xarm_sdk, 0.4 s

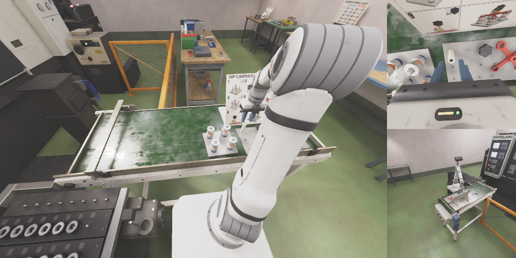R 477 -197 111, -1 0 -100, 1 -100 0, 32. Base. Head -6 48. Camera 1 142 597, 67 -7 -74, -10 -100 0
arm.set_servo_cartesian([477.3, -196.7, 110.7, -179.8, 0.4, 0.5])
arm.set_gripper_position(250)
base.move(0.0, 0.0, 0.0)
head.move(-5.7, 48.1)

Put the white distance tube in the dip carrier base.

arm.set_servo_cartesian([476.5, -195.1, 67.5, -179.8, 0.5, 0.5])
base.move(-0.1, 0.0, 0.0)
